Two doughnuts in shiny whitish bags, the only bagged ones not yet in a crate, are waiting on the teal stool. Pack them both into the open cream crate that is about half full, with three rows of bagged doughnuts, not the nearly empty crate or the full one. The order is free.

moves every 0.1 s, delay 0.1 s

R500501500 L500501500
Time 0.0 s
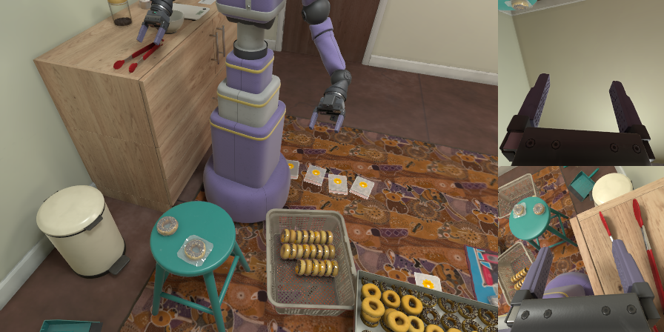C545 R418609499466561429415513551068e480570562 L558644434465543417584476452068e551583503

R502500497500499500500 L495499498500502498500
R505499491500497500500 L487495494500504495500
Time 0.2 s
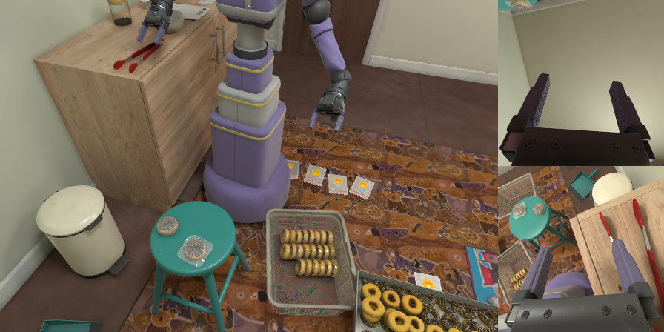C545 R418609499466561429415512551068e480570562 L558644434465544417584476452068e551583503

R508499484500496500500 L478492490501507493500
R511498478500494500500 L470488486501510490500
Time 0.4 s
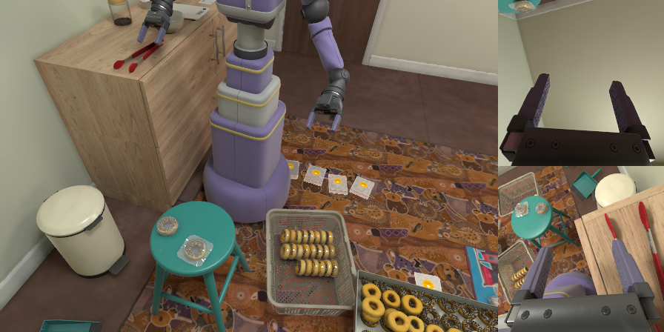C545 R419609496468561428413512549068e480571561 L554643432464546419581472448068e551583505

R513498474500493500500 L466485484501512488500
R514498473500492500500 L464484483500512488497
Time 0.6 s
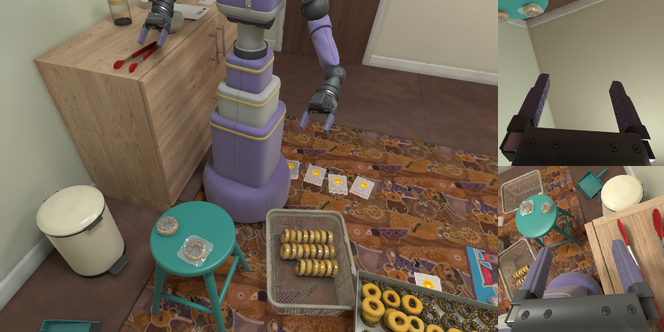C545 R422608491472561426411512544068e480572559 L547640429461550423574466441068e551582507

R515499473500492500500 L464485482500512488500
R515499472499492500500 L463484483501513488500e508500488
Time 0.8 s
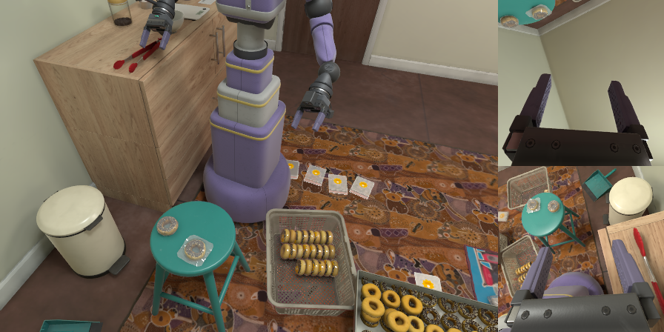C545 R426607485476561425409512539068e480574557 L539636425459554426565460435065e554581507

R514500472499492500500 L463484483501513488500e492506487
R514501473500492499500 L464484483501512487497e482509485
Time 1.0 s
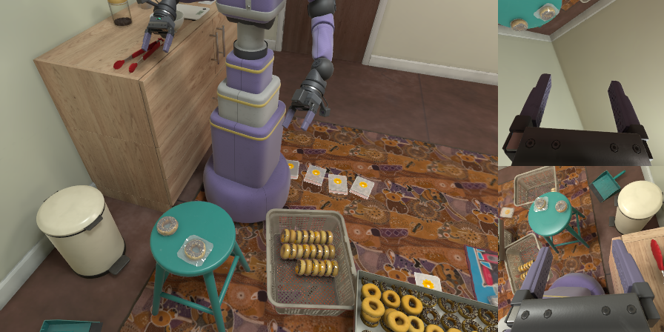C545 R429607479480561423407512534068e480576553 L531632420457559431554455429065e556581504

R514501474500492499500 L465485483501512487500
R514501474500492500500 L465485483500512487500
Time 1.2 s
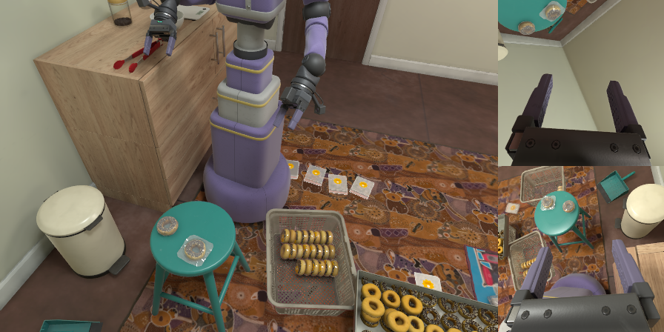C545 R432607473485561422405513528068e479578550 L523629416457564436543451424062e552583501

R514502473500493500500e492508486 L465485483500512487500
R514502473500493500500 L465484483501512487500
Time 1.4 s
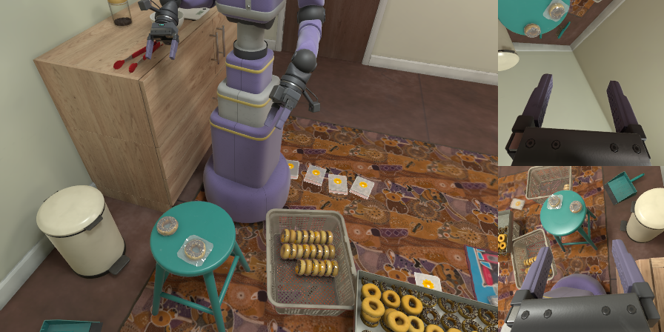C545 R436607467490561422403512522068e478580546 L515625412458568440531448420062e547585496

R515502474499492500500 L465484483501513487500
R514502476499492500500e487506489 L465484483501513487496
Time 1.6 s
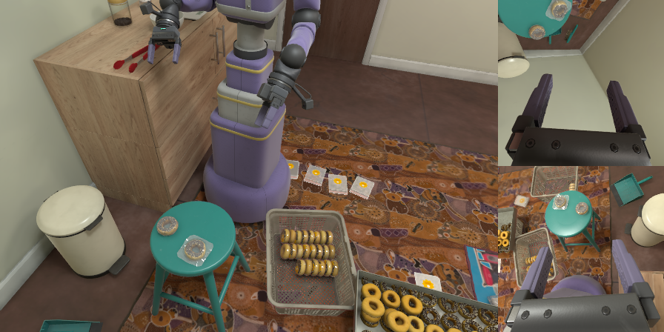C545 R439608461494561421402512517068e476582543 L507622408460573445518447417062e543586490

R512502480500494500500e486505492 L466484483501512488500
R509502485500496500500 L466484483501512488495
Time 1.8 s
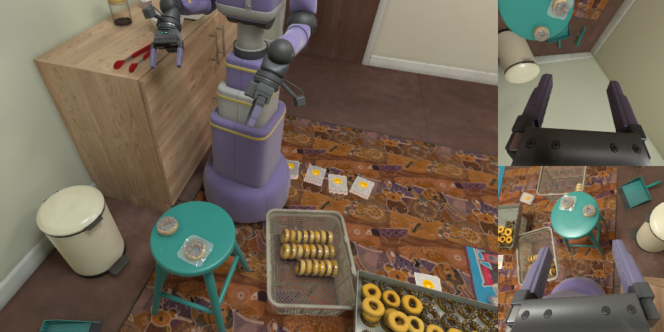C545 R442608455498561421401512511068e474583540 L500618404462577449504447416061e539586482

R505502491500497500500 L465484483501512488500
L465484484500512488500
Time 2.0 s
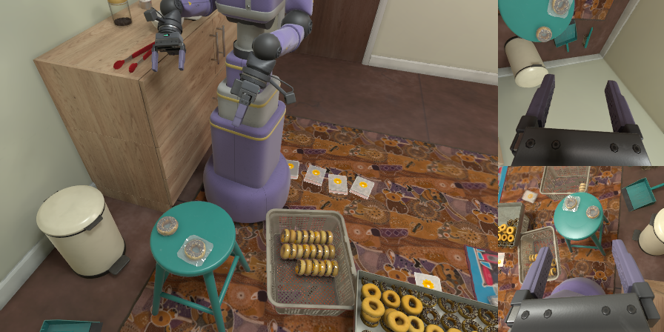C545 R444609452501561421401512509068e472584538 L492615399466581453491448415057e534584474

L466483484500513488500
R501500501 L466483483501513487500
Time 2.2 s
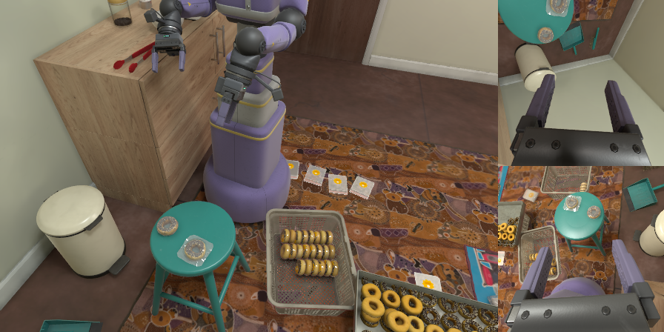C545 R444609452501562421401512508068e472584537 L485611395469585457479450416057e528580466

L466484483501512488500
R500501501 L466484484501511489500
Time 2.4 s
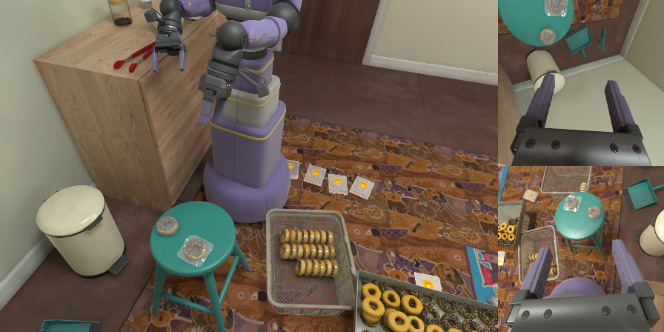C545 R444609452501562421401512508068e472584537 L477607391474588461466454418057e522575458

L471486486500508492500
L477488489
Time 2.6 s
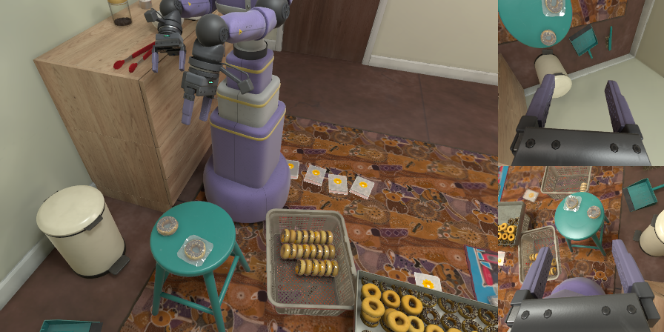C545 R444609452501562421401512508068e472584537 L470604387479591464456458421057e514566451

L485493494
L494497498
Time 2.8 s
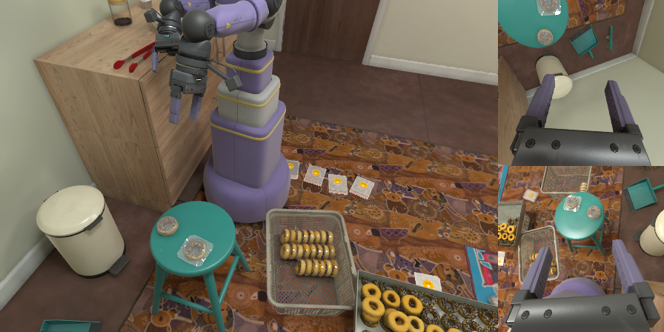C545 R444609452501561421401512508068e472584537 L466602385480591463454458422057e509559448

hold
hold
